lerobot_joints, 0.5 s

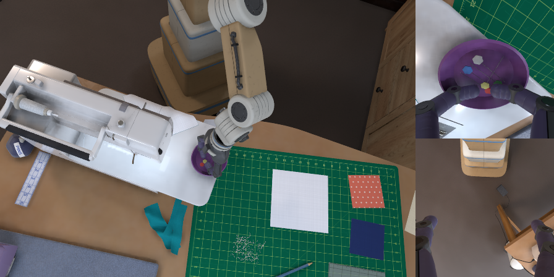R joints 135 -10 -99 92 -69 43 107, 284 16 366, 0 0 -100, 0 100 0, 126, tips 0 -74 146, 0 74 147. L joints 87 48 133 43 60 13 79, 339 693 88, 24 0 -97, 3 100 1, 13, tips 0 15 130, 0 -14 131. Torso joints 637. Camera 483 890 1001, -19 -26 -95, -90 43 6
{"right_j1.pos": 135.1, "right_j2.pos": -10.5, "right_j3.pos": -98.9, "right_j4.pos": 92.1, "right_j5.pos": -68.9, "right_j6.pos": 43.2, "right_j7.pos": 107.4, "right_grip.pos": 100, "right_thumb_x.pos": 0.0, "right_thumb_y.pos": -74.4, "right_thumb_z.pos": 146.1, "right_index_x.pos": 0.0, "right_index_y.pos": 73.6, "right_index_z.pos": 146.7, "left_j1.pos": 87.4, "left_j2.pos": 47.7, "left_j3.pos": 133.1, "left_j4.pos": 42.9, "left_j5.pos": 60.3, "left_j6.pos": 13.2, "left_j7.pos": 79.5, "left_grip.pos": 10, "left_thumb_x.pos": 0.0, "left_thumb_y.pos": 15.2, "left_thumb_z.pos": 130.1, "left_index_x.pos": 0.0, "left_index_y.pos": -14.0, "left_index_z.pos": 131.0, "t1.pos": 636.9}

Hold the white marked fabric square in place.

{"right_j1.pos": 135.1, "right_j2.pos": -10.4, "right_j3.pos": -98.9, "right_j4.pos": 92.2, "right_j5.pos": -68.9, "right_j6.pos": 43.2, "right_j7.pos": 107.4, "right_grip.pos": 100, "right_thumb_x.pos": 0.0, "right_thumb_y.pos": -74.4, "right_thumb_z.pos": 146.1, "right_index_x.pos": 0.0, "right_index_y.pos": 73.6, "right_index_z.pos": 146.8, "left_j1.pos": 91.2, "left_j2.pos": 45.9, "left_j3.pos": 129.0, "left_j4.pos": 47.3, "left_j5.pos": 61.5, "left_j6.pos": 12.3, "left_j7.pos": 78.6, "left_grip.pos": 10, "left_thumb_x.pos": 0.0, "left_thumb_y.pos": 15.7, "left_thumb_z.pos": 130.0, "left_index_x.pos": 0.0, "left_index_y.pos": -14.6, "left_index_z.pos": 131.0, "t1.pos": 636.9}
